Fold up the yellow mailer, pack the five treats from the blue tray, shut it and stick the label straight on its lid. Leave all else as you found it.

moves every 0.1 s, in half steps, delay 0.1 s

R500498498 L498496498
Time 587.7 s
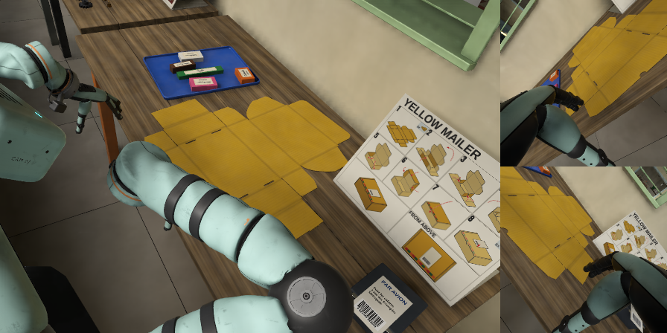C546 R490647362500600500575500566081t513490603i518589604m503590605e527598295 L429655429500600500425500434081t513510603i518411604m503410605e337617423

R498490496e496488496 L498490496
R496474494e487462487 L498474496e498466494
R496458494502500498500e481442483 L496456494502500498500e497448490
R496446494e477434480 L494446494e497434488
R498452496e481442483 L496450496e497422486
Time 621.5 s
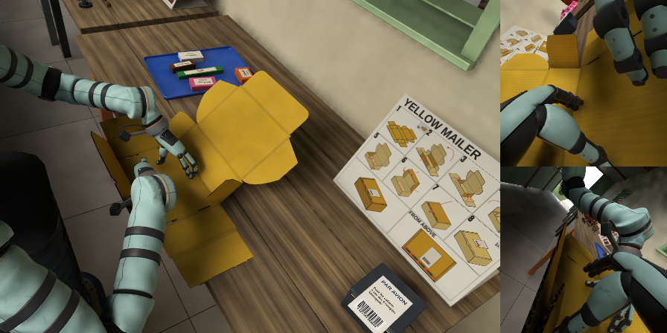C546 R457683407491595531474468591081t512491604i518588604m504590606e463661302 L472693433505600498409505541081t513514600i518411604m503409605e383662473

R573436459510518499500e507468456 Lt498500500m503508502
R573444451508506493500t500498500
R570458438507490482500t500498500
R561474428506480474500t500498500
R549490421504480470500e482472445
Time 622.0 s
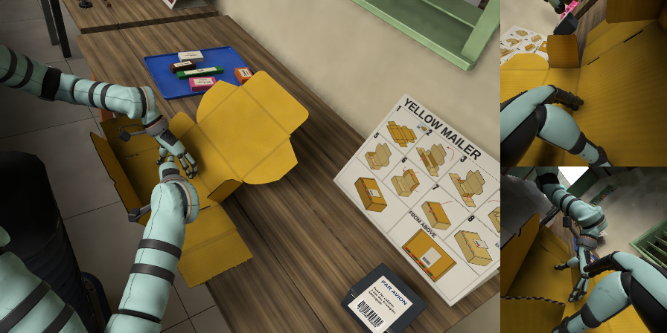C546 R476669395499592539479462590081t513490603i518588604m504590606e465651288 L472693433505600498409505541081t512514600i518411604m504410605e383662473

R536506414504482468500e462488441
R520520409502486466500e444494436 Lm503508503
R510530404502490466500
R506536404502490466500
R506538404500490464500
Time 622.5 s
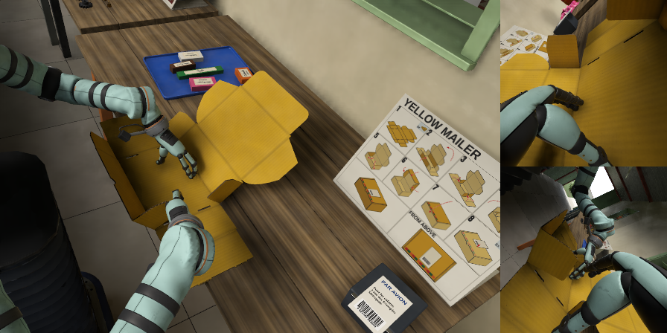C546 R486672368523587545454469583081t513489603i518588604m504590606e449646268 L472693433505600498409506541081t512514600i518411604m503410606e383662473

R506538404500490464500 Lm503509502
R506540408502492464500
R505546416502494464500
R504558436502498464500
R502570462506504464500
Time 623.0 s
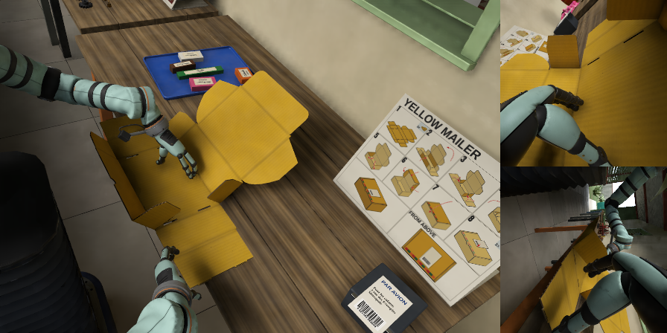C546 R488682346544575549440484578081t513489603i518588604m504590606e430650261 L472693433505600498409506541081t512514600i518411604m503410606e383662473

R501580482508508466500 Lm503509501
R500586494508510466500
R498568498506510474500 Lt499500500
R496530500503506488500
hold
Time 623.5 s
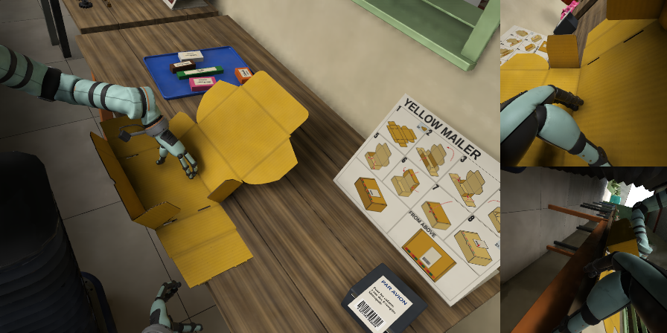C546 R490702340567554551442496581081t513489603i518588604m504590606e410666272 L472693433505600498409506541081t512515600i518411604m503410605e383662473

R498500500
hold
hold
R533496520 Lm503509503
R560490536500498500500
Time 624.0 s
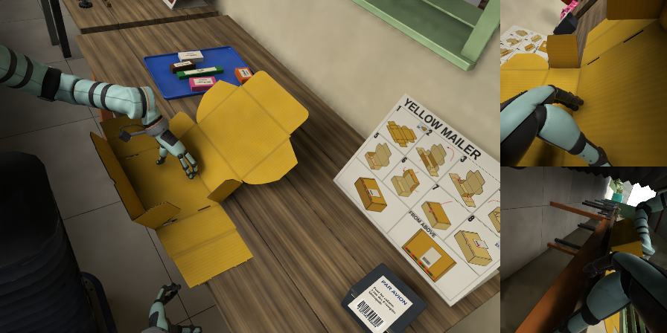C546 R490703340568553550442496582081t513489603i518588604m504590606e409667273 L473693433505600498409505541081t512515600i518411604m503410605e384662473

R545464523500494502500
R520436505502492506500
R508420499501488514500
R508416501499486522500m499500500 Lt499499500
R501430508497490522500
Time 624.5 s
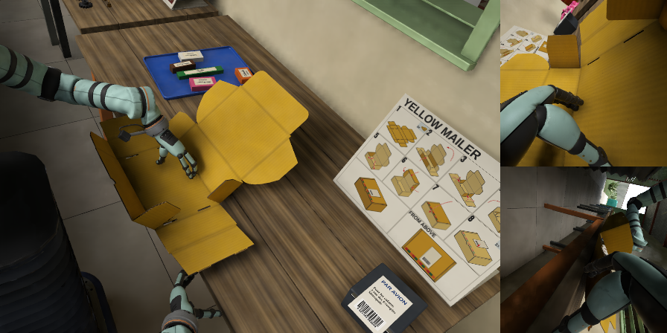C546 R499692345562557555438492578081t513489603i518588604m504590605e424662270 L472693433505600498409506541081t512515600i518411604m504410605e383662473

R495446516497494520500 Lm503510502
R493452518495494518500 L494514500
R491452521495494520500m499500499
R482444537492494526500
R473434552490494531500m499501499
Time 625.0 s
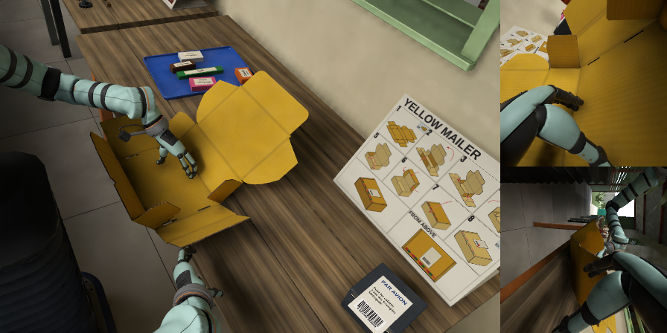C546 R498677348545570556435483574081t513489603i518588604m504589606e438650264 L473693433505600498409506541081t512514600i518411604m504410605e383662473

R464436566488496533500
R457444573486496533500m499502500 Lm502509502
R453456575484498533500
R453466577482500531500
R461480576482500529500
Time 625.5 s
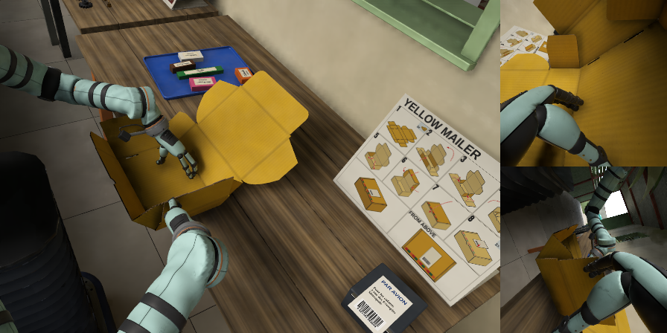C546 R487662366519587546439474575081t513489603i518588604m503589605e457636268 L473693433505600498409506541081t512514600i518411604m504410605e383662473

R471486570480500525500m500501500
R489456545475502518500
R504424524471504512500 L494506500t500499500
R505434540473508508500m501501500 L488472507500502502500
R500462568478514507500 L481430513498504498500
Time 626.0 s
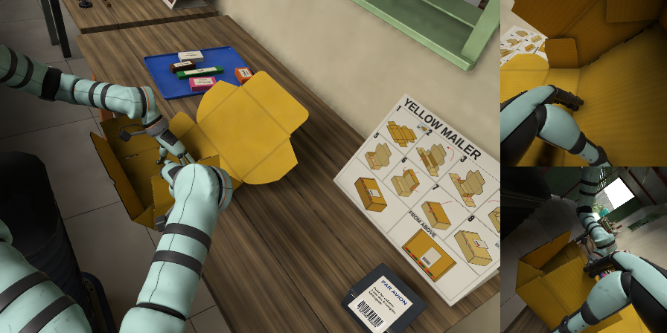C546 R481650381501598521447483583081t513489603i518588605m503590605e479622287 L472692433505600498409505541081t512514600i518411604m504413606e383661474

R490488590484516503500m501500500 L477404515496504494500t500498503m499498499
R484508599490518501500m500499500 L473402516493502490500t500497503m498493498
R481518601492518501500 L457414515489504483500m498492498
R482524599492518501500 L439430512487504477500
R484534593494518500500 L427456509486504473500e405518512
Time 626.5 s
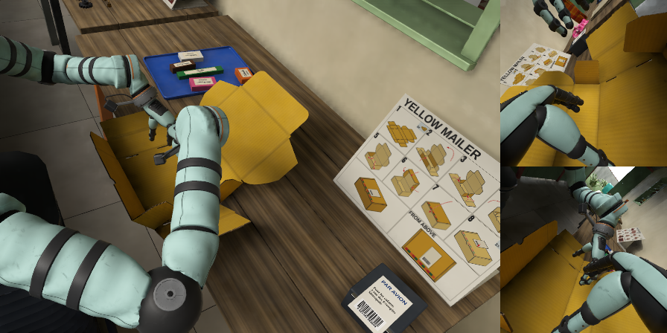C546 R479651406499600507461494592081t513489603i518588605m503590605e488622314 L464669437517598492412519543081t512510603i518411604m504412605e373655484

R487550583494516500500 L420476505484504471500e386528497
R488572559496510500500 L418486505482504471500e375524486
R492590534500506500500 L420490505482504471500e371516480
R497600512 L420490501482504471500e371506474
R498602500 L420490499482506471500e374494468
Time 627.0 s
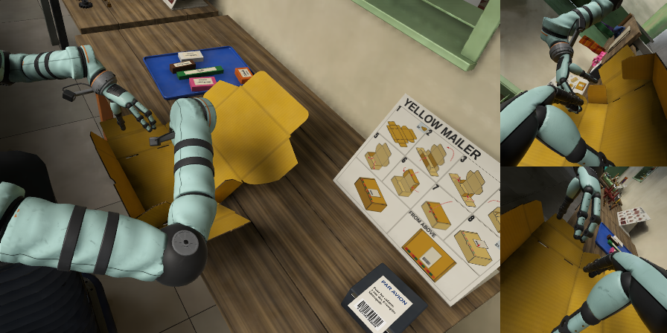C546 R476670422499600501471499596081t513489603i518588605m503590605e485634327 L443663438543587476423549541081t512511603i518411604m503410605e339660480

R498604496 L420490501484506471500e378480466
R498598496 L420490503484504471500e387476457
R498570498 L422492503482502471500e396492431
R498538498 L424494503482502471500e410516398
R498516498 L430508501484500473500e430530375
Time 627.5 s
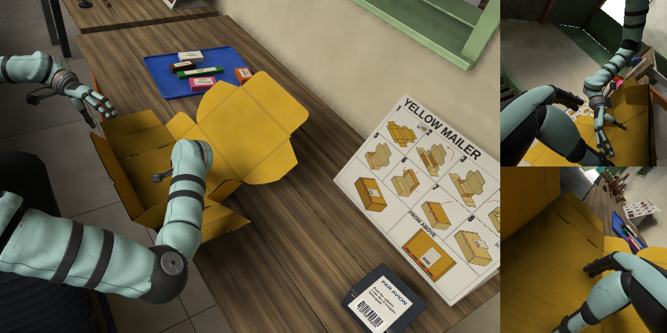C546 R476693422499600502471498596081t513489603i518588605m503590605e480645327 L424660439562569463440572535081t512511603i518411604m503410605e313656469

L444526500487494479500
L478556501497482492500
L508576497502476504500
R500514496t501502501m501500502 L512550495502486506500
L504514498502496504500
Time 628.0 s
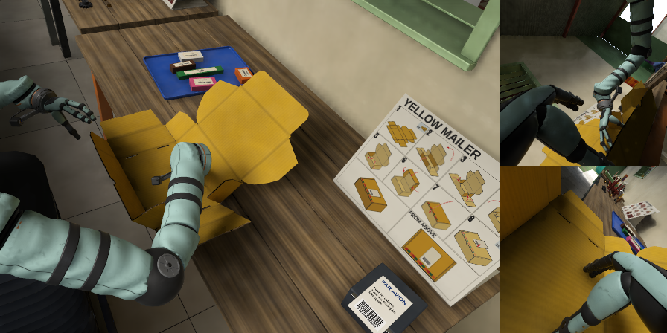C546 R476693422499600503471497596081t512488603i518588605m503590604e479646327 L415673439575558467447582523081t512511603i518411604m503410605e303664438

hold
hold
Rt501502501 L500498500
hold
L502500500
L504500502
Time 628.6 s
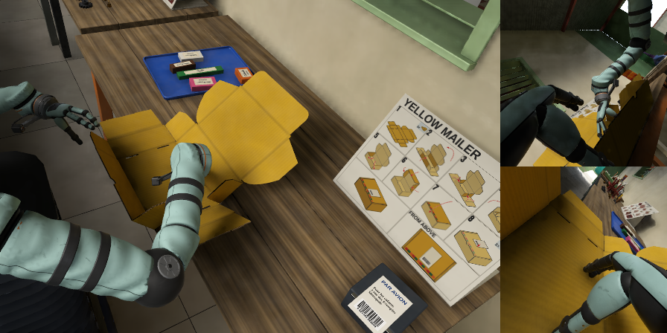C546 R476693422500600504471496596081t512489603i518588605m503590605e479646327 L415674439574559468446581523081t512511603i518411604m503410605e302664439

hold
hold
hold
hold
L525498512502502502500
Rt502502501 L551496521503504508500
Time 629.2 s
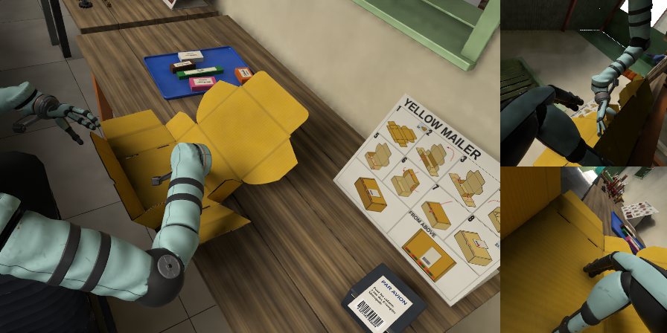C546 R476693422500600504471496596081t512489603i518588605m503590605e479646327 L418674440574560468445580524081t512511603i518411604m503410605e305665442

Rt502502501 L557486524505506514500
L557478522509508519500
L559480512511510521500
L562488500513512523500
L563494490515514523500
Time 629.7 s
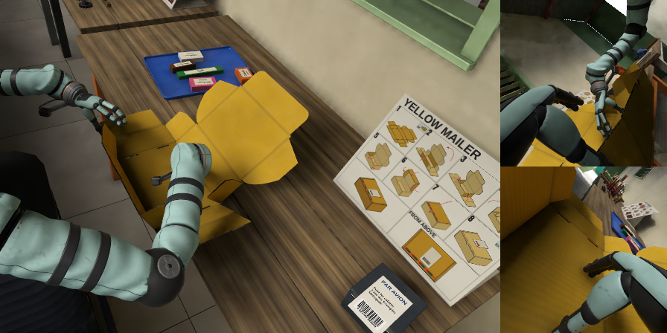C546 R476693422500600504471496596081t513489603i518588605m504590605e479646327 L432671444561573468436569534081t513512602i518411604m503410605e317662466

L563498480515514523500t500498501
Rt501503501 L558506470515512523500e598500536
L553512459515512521500t500497501
Rt501503501 L541516451515514519500t501496501
L532520444513514519500
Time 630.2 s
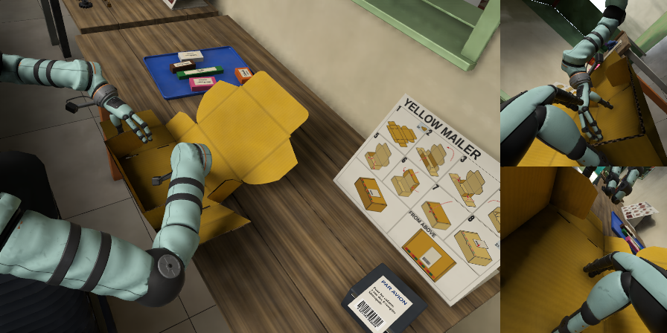C546 R476693422500600504471496596081t513489603i518588605m504590605e479646327 L447674437539588473429548551081t513512603i518411604m503410605e344658483

L518524441511512515500t501496501
L506528438509514511500
L492532441507514510500
Rt501503501 L485528457507510508500t500498500
L492490507500494502500e490504499
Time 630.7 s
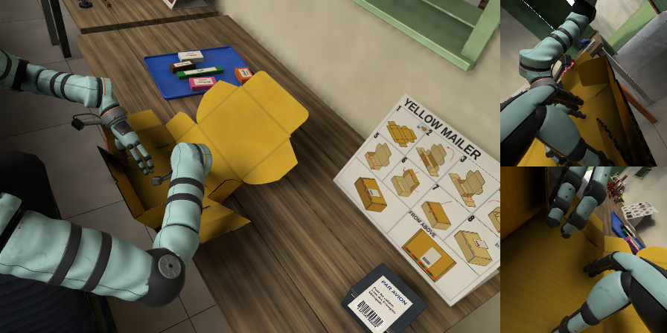C546 R476693422500600504471496596081t513489603i518588605m504590605e479646327 L448683420524595478431532565081t513509603i518411604m503410605e360662480

R498516498 L500450556490476495500
Rt501503501 L503440576484468493500t501499500
Rm500499501 L505448576483468491500t501501500
L504464568479470491500t500502500
L500478562477472490500t500503500
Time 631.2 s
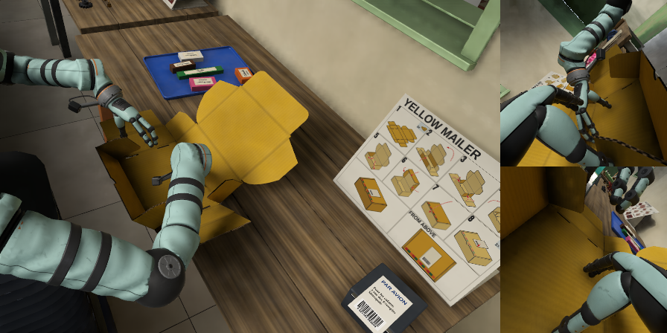C546 R476693422500600504471496596081t513489603i518588605m504590605e479646327 L449671438536589473419544539081t513508603i518411604m503410605e349659483

Rt501504501 L498486560475474488500e447508483
L496488560475474488500e451512479
L498488558475474490500
L504490558475474490500
L514492559472474492500
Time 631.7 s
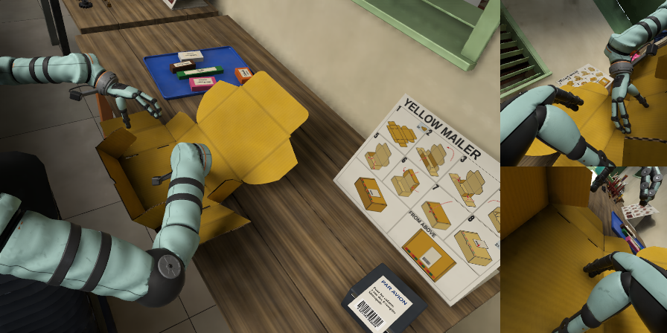C546 R476693422500600504471496596081t513489603i518588605m503590605e479646327 L449667454552577463419558507081t513510603i518411604m503410605e337661479

L522496560472474494500
L534500558472474496500
L544502559470476498500
Rt501505501 L550504559470478500500
L550504559470478500500e545520485
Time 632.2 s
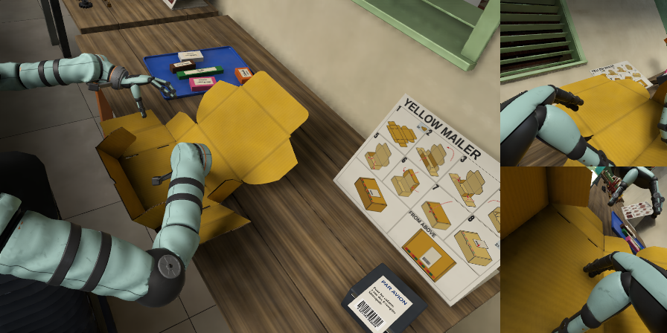C546 R476693422500600504471496596081t513489603i518588605m504590605e479646327 L458667469562565456422557475081t513510603i518411604m503410605e340664477

L550504559470476498500e547520483
L550504557470476500500e549514487
Rt501505501 L550504557470476500500
Rt501506501 L550506557470476500500
L553514556470480502500
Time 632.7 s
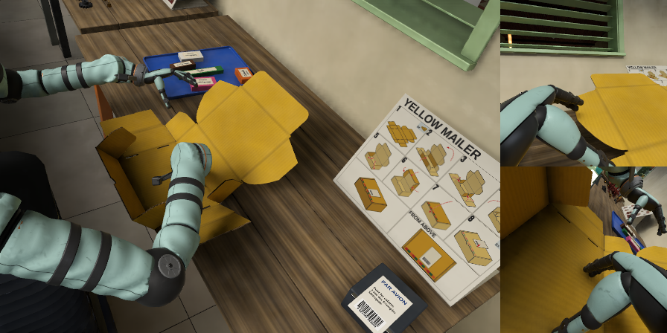C546 R476693422500600503471497596081t513490603i518588605m504591605e479646327 L473668487573550453432544441081t513510603i518411604m503410605e356668474

Rt501506501m500498502 L553528554468484502500
L553556544468490506500
Rt501504500 L550574531467498508500
Rm499497501 L531552516480502505500
L512516505
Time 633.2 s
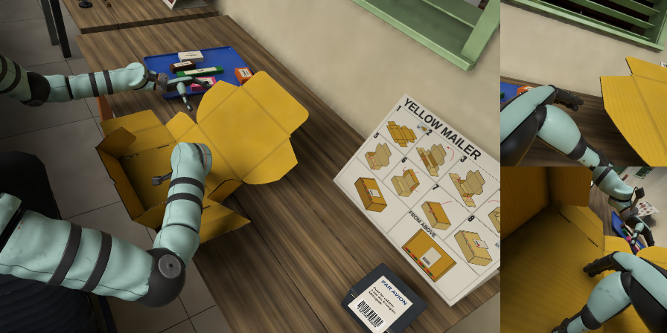C546 R476693422500600503471497596081t513490603i518588605m504591606e479646327 L485680496574539445435523428081t513510603i518411604m503410605e371667472

Rm499497501
Rt500505501m499496501 L500498500
hold
hold
L497506492496504504500
L491518477491514509500
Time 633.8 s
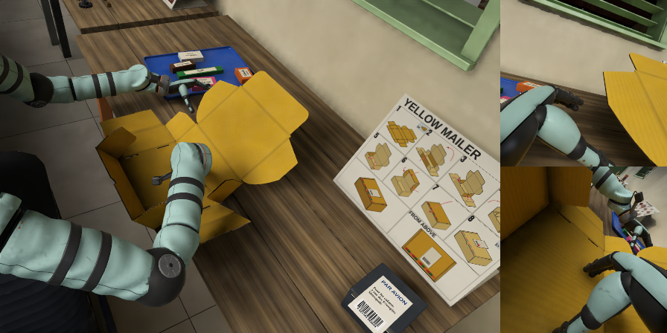C546 R476693422500600503471497596081t513489602i518588605m503590605e479646327 L486682496574539445434522428081t513510603i518411604m503410605e373667472

L488524469489520513500
Rt501505501m500496502 L488524469489522513500
L482508471491518513500
L470482470493510512500
L466474466493506512500
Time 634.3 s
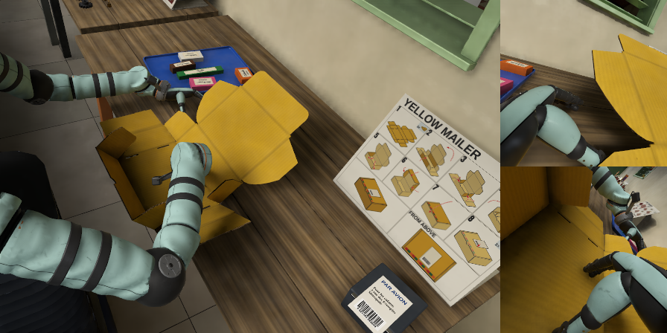C546 R476693422499600503471497596081t513489602i518588605m504590605e479646327 L481686488559541430422507438081t513510603i518411604m503410605e369665475

L473478460491504511500
Rm500495502 L483484457489504513500t501501500
L491490451489504513500
L501496450491504511500t502502499
L509502452493504512500t502502499
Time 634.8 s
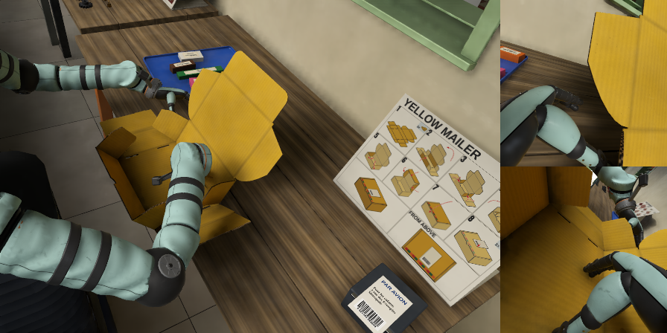C546 R476693422500600503471497596081t513489602i518588605m503590605e479646327 L476682477553541425420494440081t511510603i518411604m503410605e362662480

Rt500505501 L517508455495504508500
L523510459t502501500
L526512468502500496500
L528516474505498490500
L529520482509496487500
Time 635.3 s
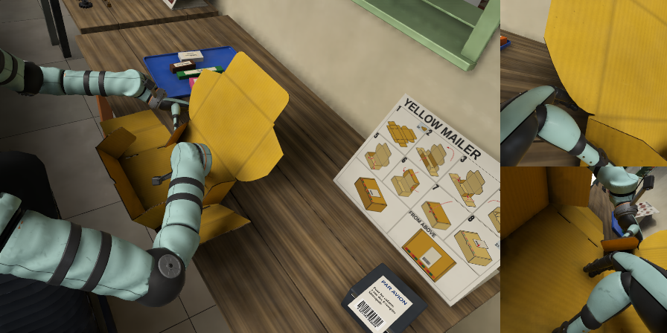C546 R476693422500600504471496596081t513489602i518588605m503590605e479646327 L481684466549541423419489443081t514512603i518411604m503410605e367663478

L531522492513496481500t500499500
Rm500495501 L503512510509496485500
Rm501495501 L461492538500496496500t498498500
L432476556494496502500t498498501
L426470561490498499500t499499501
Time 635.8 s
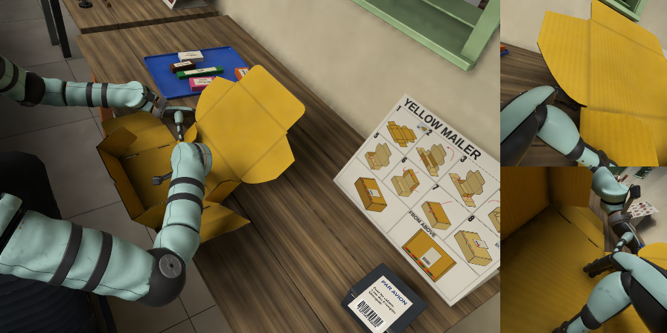C546 R476693422499600503471497596081t513489602i518588605m503590605e479646327 L482687467556539427420501440081t515511603i518411604m503410605e366667473

L432464558484502495500t499500500
L441458548479504491500
Rm501494502 L460456525477508488500
L486456493475514486500
L506460466475518486500
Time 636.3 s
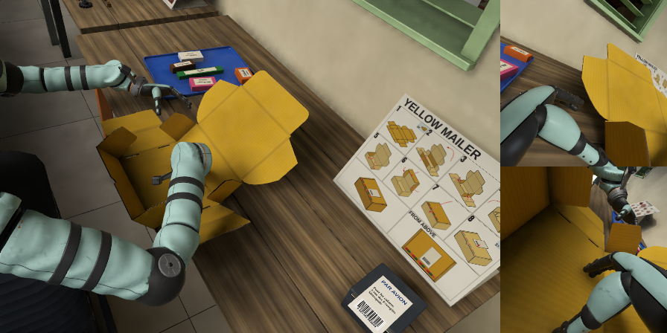C546 R476693422500600503471497596081t513489602i518588605m503590605e479646327 L465677480556525421419496441081t513511603i518411604m503410605e352665477

Rm502494502 L519464451475518490500
L528476436478512497500
L537490420486504505500
L528500436
L512500473498500502500
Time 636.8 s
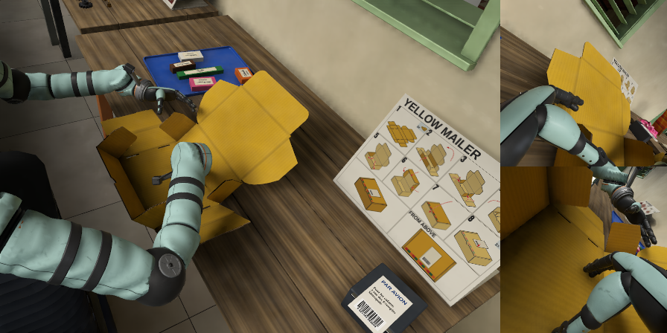C546 R476693422500600503471497596081t513489602i518588605m503590605e479646327 L470669465547505412412490453081t513511603i518411604m503410605e358667474

hold
hold
Rm502493502
L500498500
L498498500500500502500
L492502497495500510500
